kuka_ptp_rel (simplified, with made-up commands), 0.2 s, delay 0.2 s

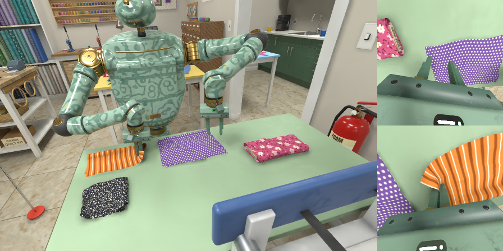R joints 56 28 -73 121 104 -136 134, 352 -100 813, 0 -7 -100, -1 -100 7, 2. L joints 119 49 -124 122 108 -78 72, 437 228 910, 9 0 -100, -34 -94 -3, 40. Torso joints 289. Base. Camera 1054 -18 1338, -84 18 -51, 24 97 -5

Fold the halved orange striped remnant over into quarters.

R: PTP_REL {A1 0.88, A2 2.11, A3 2.56, A4 3.00, A5 3.11, A6 -0.15, A7 0.24}
R: GRIP(0.9)
L: PTP_REL {A1 -0.13, A2 0.05, A3 -0.02, A4 -0.05, A5 -0.11, A6 0.08, A7 -0.09}
